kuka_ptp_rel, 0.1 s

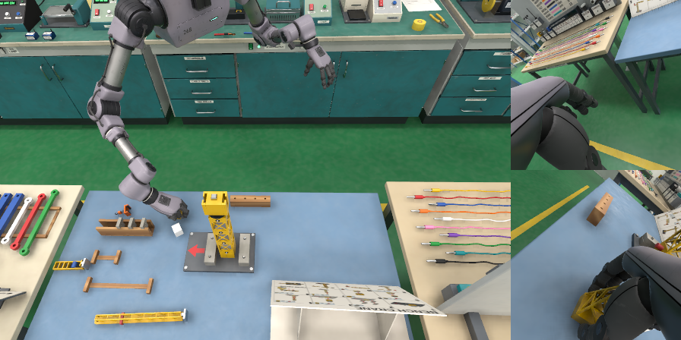R joints -9 40 87 72 -54 -57, 384 -451 741, 0 0 -100, 75 66 0, 37, tips 15 21 124, 23 73 126, 5 73 126, -11 40 66, -27 38 59. L joints -11 28 138 19 -87 20, 396 329 968, 0 0 -100, -100 0 0, 96, tips 15 12 123, 26 -105 124, 5 -106 125, -16 -106 122, -40 -102 103. Torso joints 494. Base. Camera 1083 -616 1802, -48 40 -79, 68 74 -4

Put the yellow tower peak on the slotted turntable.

R: PTP_REL {A1 0.02, A2 -0.09, A3 -0.14, A4 0.00, A5 0.03, A6 -0.15}
R: GRIP(13.7)
R: SET_index({index_x -0.3, index_y -1.1, index_z 0.0})
R: SET_middle({middle_x 0.0, middle_y -1.1, middle_z 0.0})
